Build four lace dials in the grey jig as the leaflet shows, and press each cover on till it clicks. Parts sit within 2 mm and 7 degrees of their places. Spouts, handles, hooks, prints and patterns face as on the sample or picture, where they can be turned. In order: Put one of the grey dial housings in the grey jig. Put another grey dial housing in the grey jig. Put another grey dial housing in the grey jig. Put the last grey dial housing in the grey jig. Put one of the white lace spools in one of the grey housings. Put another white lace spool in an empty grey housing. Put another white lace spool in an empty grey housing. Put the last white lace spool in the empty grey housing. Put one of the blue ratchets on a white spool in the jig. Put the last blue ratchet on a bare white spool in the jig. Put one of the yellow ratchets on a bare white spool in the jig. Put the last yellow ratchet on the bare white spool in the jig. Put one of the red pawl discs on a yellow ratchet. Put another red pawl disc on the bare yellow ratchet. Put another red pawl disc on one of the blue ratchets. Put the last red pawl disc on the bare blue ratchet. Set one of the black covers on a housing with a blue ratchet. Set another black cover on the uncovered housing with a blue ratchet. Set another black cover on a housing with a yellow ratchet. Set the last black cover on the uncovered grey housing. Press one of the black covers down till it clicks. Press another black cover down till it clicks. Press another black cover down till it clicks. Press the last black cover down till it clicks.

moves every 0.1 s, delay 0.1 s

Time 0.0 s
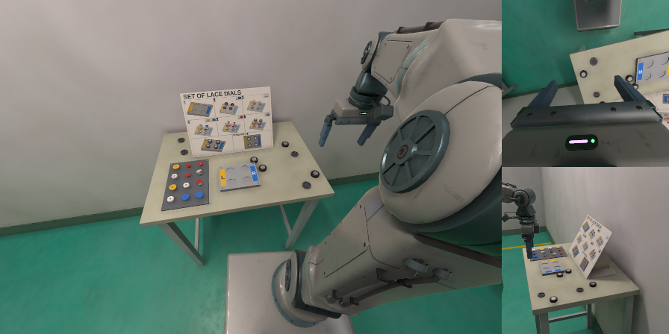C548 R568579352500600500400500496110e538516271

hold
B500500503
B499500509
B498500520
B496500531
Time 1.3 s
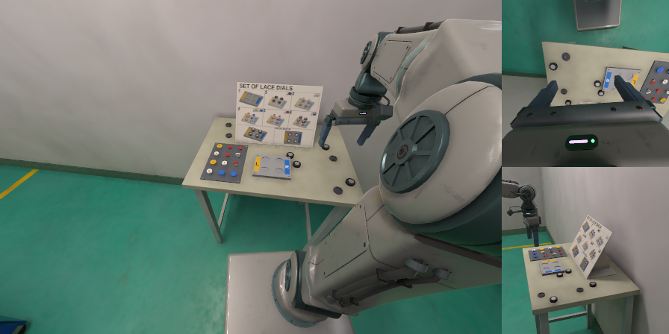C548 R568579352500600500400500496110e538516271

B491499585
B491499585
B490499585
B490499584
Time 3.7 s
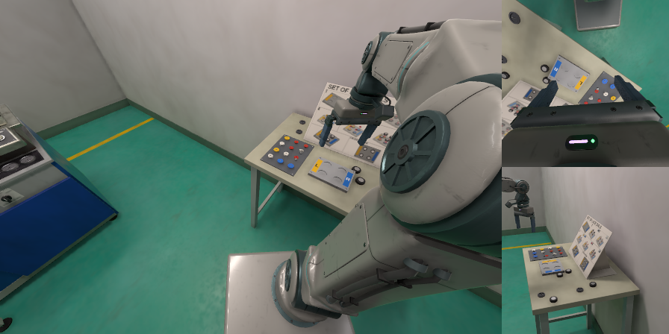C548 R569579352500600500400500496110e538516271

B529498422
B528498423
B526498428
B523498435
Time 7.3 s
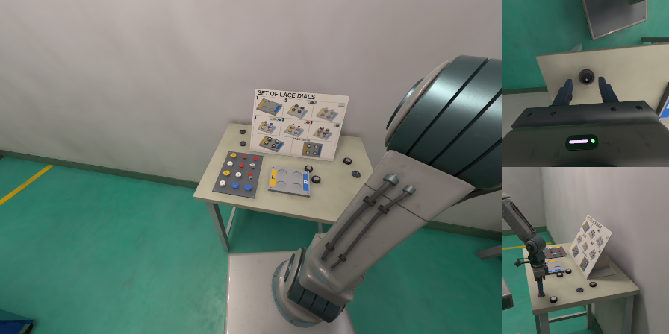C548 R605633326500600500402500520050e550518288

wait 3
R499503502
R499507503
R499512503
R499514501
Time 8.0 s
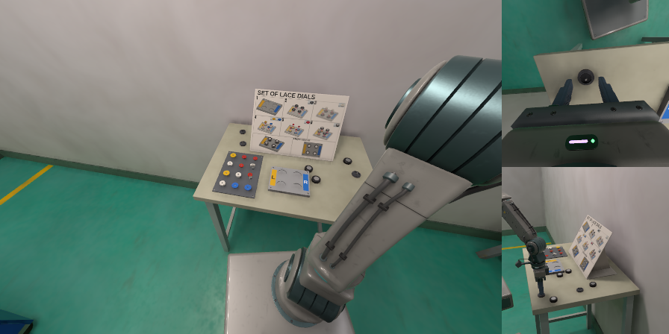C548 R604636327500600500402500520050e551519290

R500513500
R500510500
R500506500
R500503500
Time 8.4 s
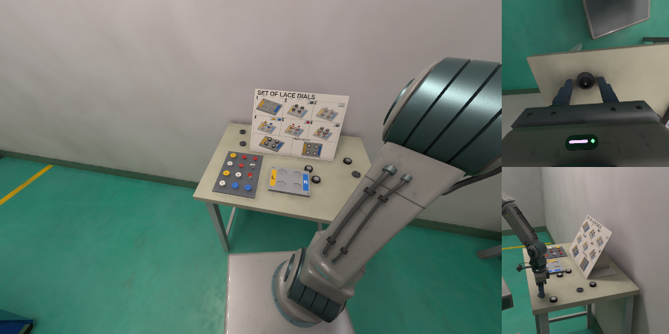C548 R604640327500600500402500520050e552520293

R500501500
hold
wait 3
R500500500500500500482
hold
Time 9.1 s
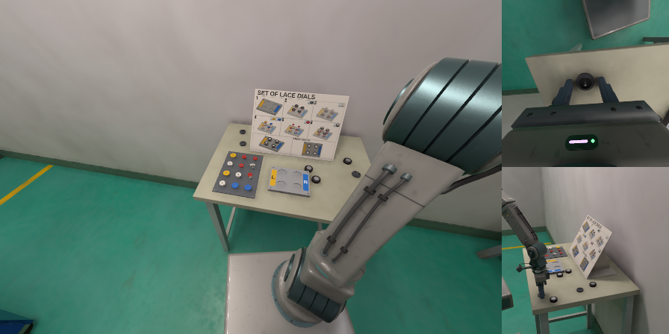C548 R604640327500600500402500520050e552520293

hold
hold
R500497500
R500490500
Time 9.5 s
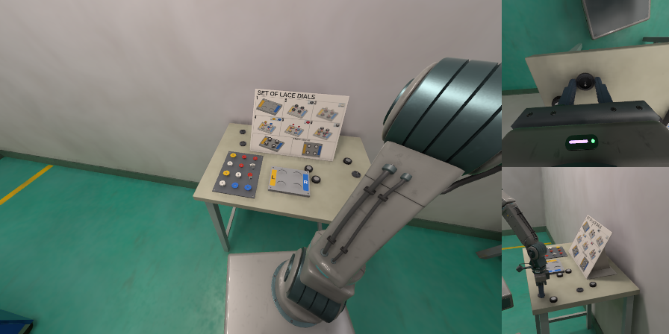C548 R604640327500600500402500520036e552520293

R495483502
R486477506
R474478512
R464485517
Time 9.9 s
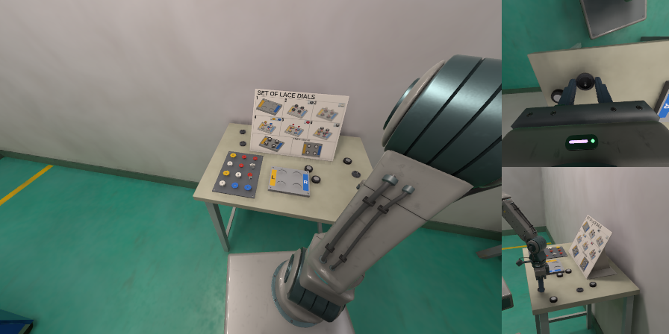C548 R599632329501600500402500520036e547518286

R458493521500500501500
R456497522
R455499522
R455500521
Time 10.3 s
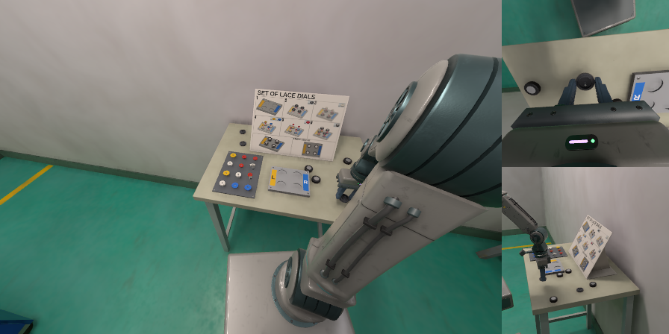C548 R581630338500600500402500520036e542517282

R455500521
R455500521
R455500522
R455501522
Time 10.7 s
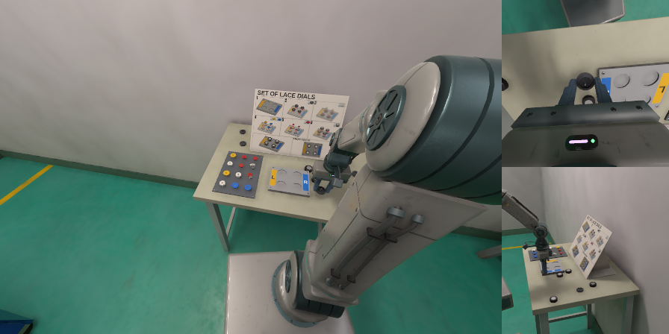C548 R562630347500600500402500520035e540517283

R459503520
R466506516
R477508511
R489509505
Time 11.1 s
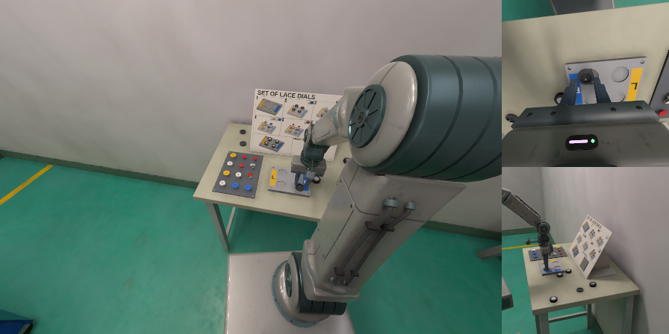C548 R548632354500600500402500520032e538517288

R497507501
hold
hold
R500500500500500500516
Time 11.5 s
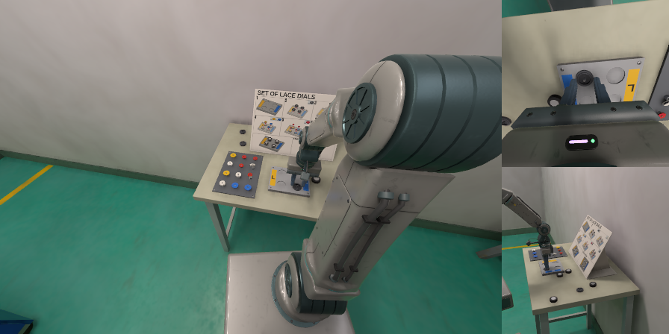C548 R547634354500600500402500520032e538518289

hold
hold
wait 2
R501503500501500500500
R501507500503500499500
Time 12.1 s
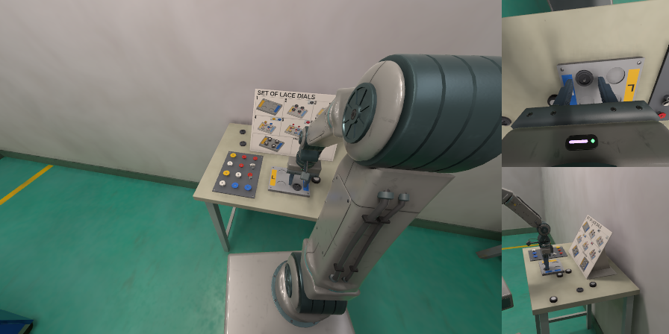C548 R547634354500600500402500520048e538518289

R501509499504500499500
R501509499504500499500
R501506500504500499500
R501503500504500499500
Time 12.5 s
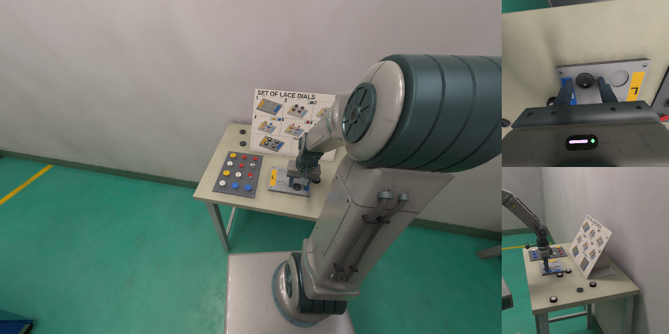C548 R548638354501600506402500520048e538518289

R500502501503500500500
hold
hold
hold
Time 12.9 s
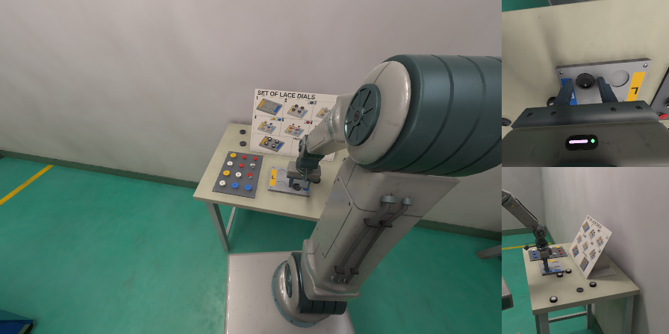C548 R548637354502600509402500520048e538517288

hold
R501495501500500500503
R505488502
R516483504
R529484507499500500500
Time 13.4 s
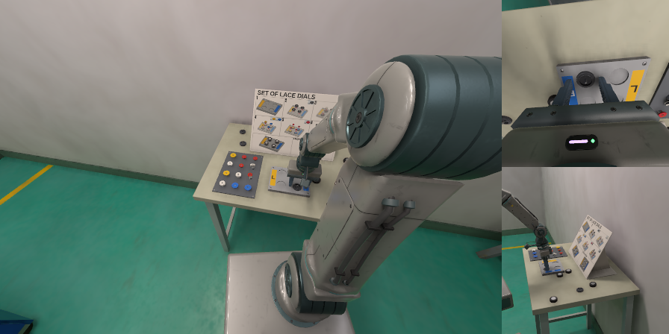C548 R549634354502600508402500520051e538517286

R542489512
R550496514498500500500
R553499514498500500500
R553500514498500500500
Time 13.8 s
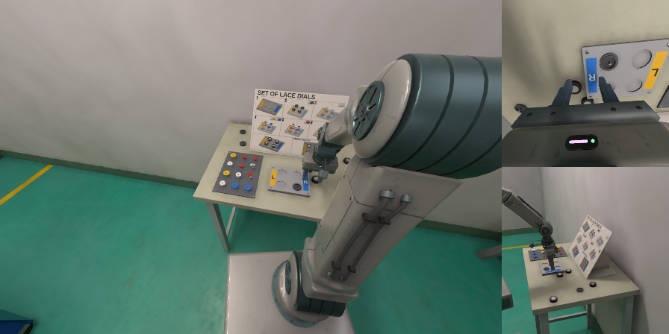C548 R567631359501600506402500520051e542519293

R553500514498500500500
R553501515498500500500
R553501515498500500500
R552500514498500500500
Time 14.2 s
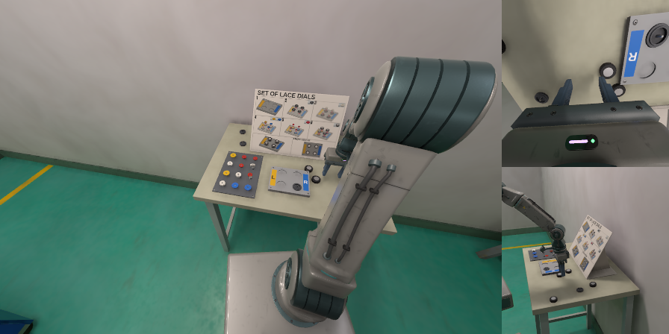C548 R589631365500600503402500520051e550523305

R552500514
R551502514499500500500
R544504512498500500500
R535506509
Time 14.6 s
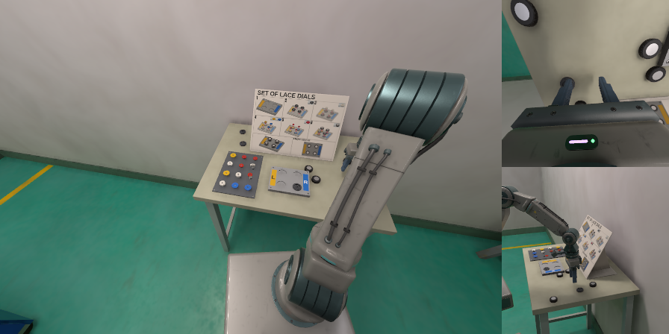C548 R610631371500600501402499520051e560531315

R520507505
R509508502
R501507501
R500504500
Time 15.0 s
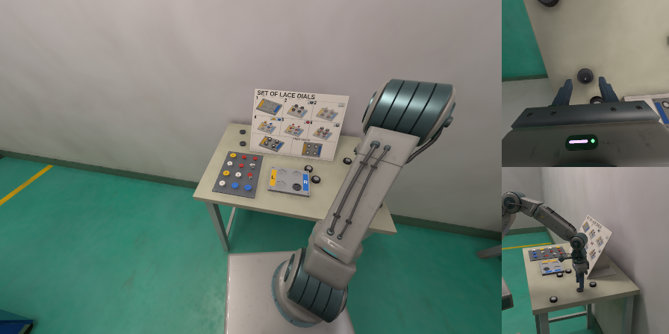C548 R618634373500600500402500520051e564534319

hold
hold
hold
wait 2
R500503500
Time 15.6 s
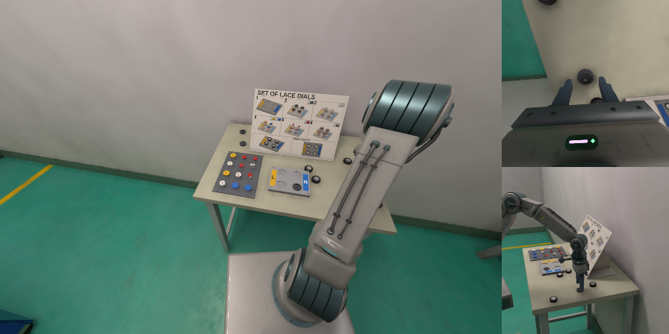C548 R618635373500600500402500520051e564534318

R500506500
R500510500
R500511500
R500509500
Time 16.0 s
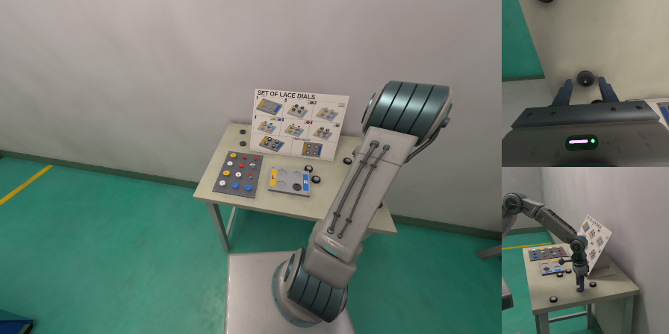C548 R618638373500600500402500520051e565535320

R500507500
R499504500
R499502500
hold
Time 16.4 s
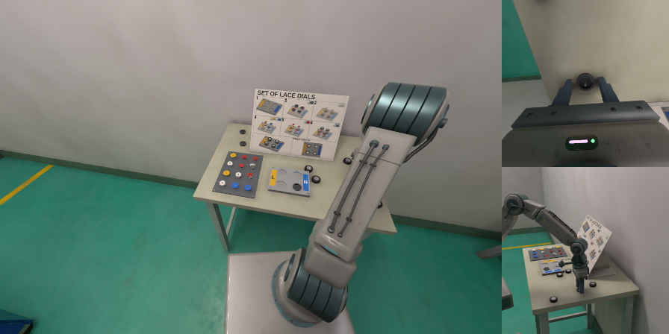C548 R618640373500600500402500520051e565535320

R500500500
hold
hold
hold
R500500500500500500481
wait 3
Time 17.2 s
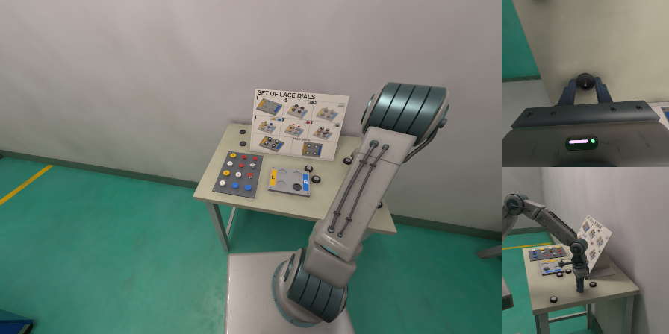C548 R618640373500600500402500520036e565536320

R500496500
R499490500
R493482500
R483477499
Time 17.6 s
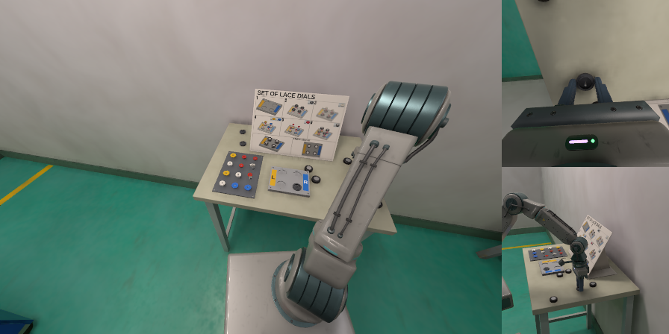C548 R617636373500600500402500520036e564534319

R470478498
R458486498
R451493498
R448498498
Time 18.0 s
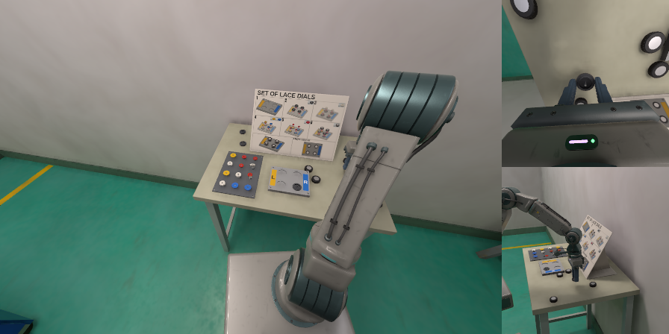C548 R601630372500600500402500520036e555528312

R447499497
R447500498
R447500498
R448500498
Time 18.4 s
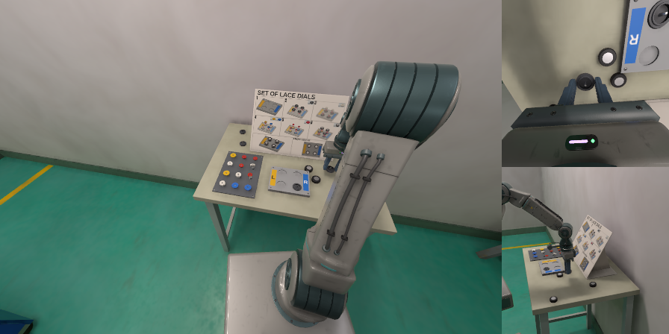C548 R579630371500600500402500520036e546523306

R448500497
R447501497
R452504498
R462508498
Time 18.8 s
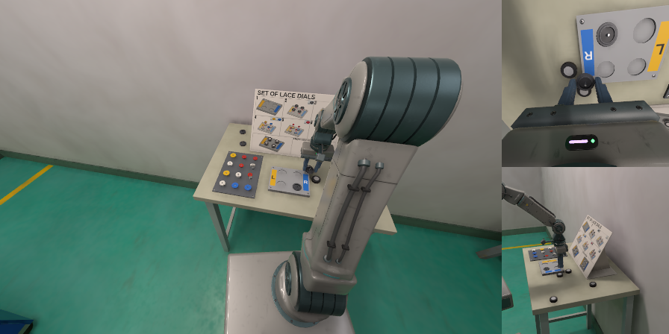C548 R558631370501600500402501520036e539521302

R475511499
R488511500
R496509500
R500505500
